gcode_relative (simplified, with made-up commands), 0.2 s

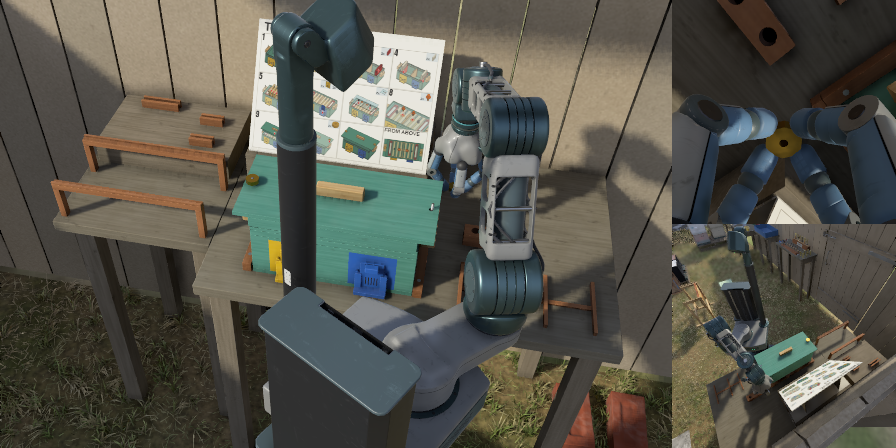R 500 223 137, 0 0 -100, -60 80 0, 22, tips 0 -20 156, 20 0 157, 0 21 157, -21 0 156. Base. Camera -606 -364 1223, 54 46 -70, 66 -75 2

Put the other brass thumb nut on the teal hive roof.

G91 G1 X-4.9 Y-1.2 Z43.4 A0.2 B-0.2 C3.5 S7.2
